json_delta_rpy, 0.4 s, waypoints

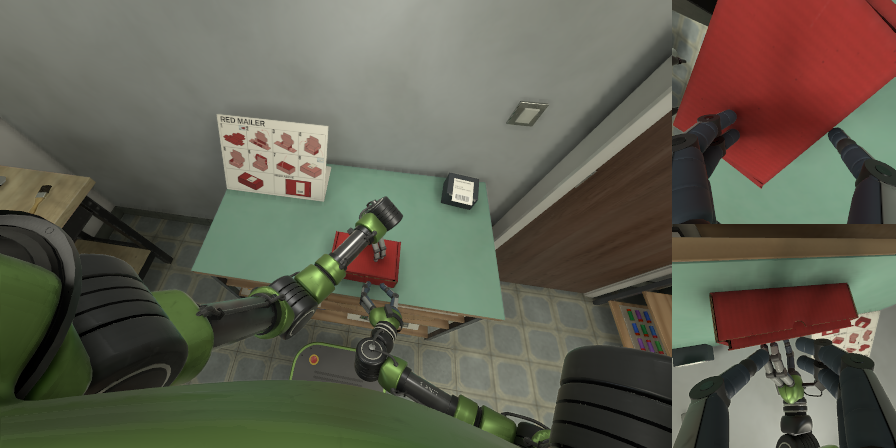R 354 -69 107, 85 28 -45, -25 96 13, 29, tips 0 -25 146, 12 21 146, -12 21 147. L 513 -41 82, -18 -11 -98, 83 52 -21, 100, tips 0 59 146, 12 -59 146, -12 -57 147. Base. Camera 97 10 935, 48 8 -87, 17 -99 0

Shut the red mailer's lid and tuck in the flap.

{"right": {"position": {"x": -23.3, "y": -16.0, "z": 11.5}, "rotation": {"roll": -0.1, "pitch": 1.5, "yaw": 0.0}, "grip": 0.22, "thumb": {"thumb_x": 0.0, "thumb_y": 2.2, "thumb_z": 0.0}, "index": {"index_x": 0.0, "index_y": -0.5, "index_z": 0.2}, "middle": {"middle_x": 0.0, "middle_y": -0.4, "middle_z": 0.0}}, "left": {"position": {"x": -2.4, "y": 0.3, "z": -7.0}, "rotation": {"roll": 2.5, "pitch": -4.4, "yaw": -1.6}, "grip": 0.78, "thumb": {"thumb_x": 0.0, "thumb_y": 0.3, "thumb_z": 0.0}, "index": {"index_x": 0.0, "index_y": 2.4, "index_z": 1.2}, "middle": {"middle_x": 0.0, "middle_y": -0.3, "middle_z": 0.0}}, "base": {"forward": 0.3, "left": 0.1, "turn_left": 0.0}}
